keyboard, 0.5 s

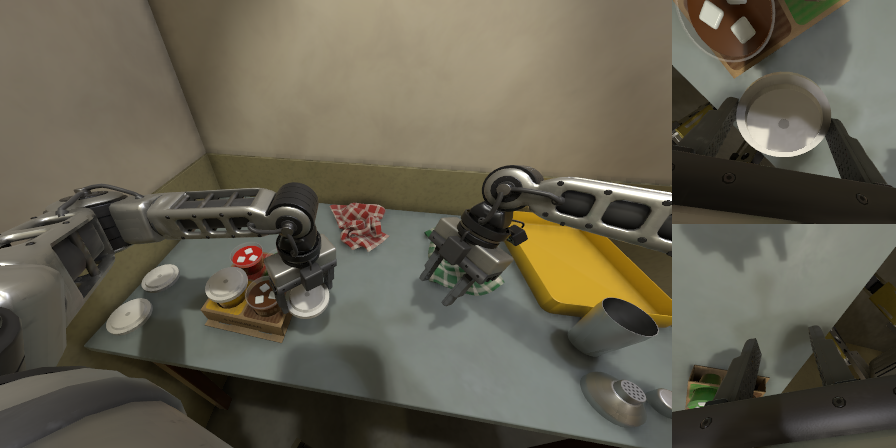R 190 374 250, -28 95 -14, 43 -1 -90, 48. L -57 405 254, 0 100 0, 84 0 54, 86. Base. Camera 530, 0 66 75, 100 0 0

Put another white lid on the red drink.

L> a106 r5 w91 x4
